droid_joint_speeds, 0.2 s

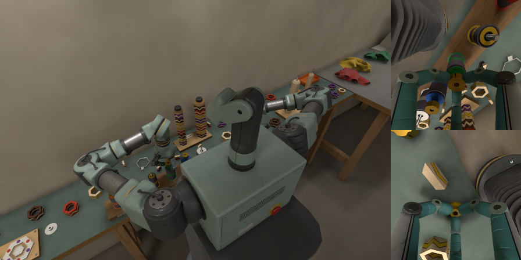R joints 67 71 -92 119 -134 87 86, 368 -366 4, 0 0 -100, -50 86 0, 12, tips 0 -15 132, 12 7 132, -13 7 132. L joints 76 28 -80 122 -142 123 115, 390 88 117, 0 0 -100, 41 91 0, 25, tips 0 21 131, 17 -9 132, -18 -9 132. Torso joints 368. Base. Camera -233 250 924, 64 -32 -69, -51 -86 -7

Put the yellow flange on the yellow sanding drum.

[0.00, 0.00, 0.00, 0.00, 0.00, 0.00, 0.00, 1.00, 0.000, 0.000, 0.000, 0.000, 0.000, 0.000, 0.000, 0.000, 0.000, 0.29, 0.03, -0.35, -0.03, 0.40, -0.50, -1.84, 0.93, 0.000, 0.000, 0.000, 0.000, 0.000, 0.000, 0.000, 0.000, 0.000, 0.000, 0.000, 0.000, 0.00]
